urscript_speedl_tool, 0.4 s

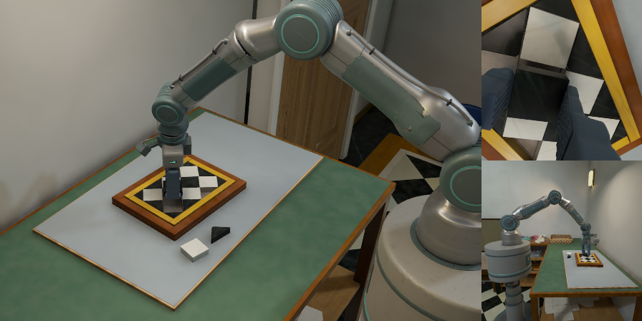R -114 904 1224, -2 98 20, -13 -20 97, 45. Base. Camera 972, 4 56 83, 100 -6 0

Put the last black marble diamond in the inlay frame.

speedl(in_tool([0.004, 0.000, 0.007, 0.00, 0.00, 0.00]), a=5)
rq_move(148)
set_base([0.000, 0.000, 0.000])
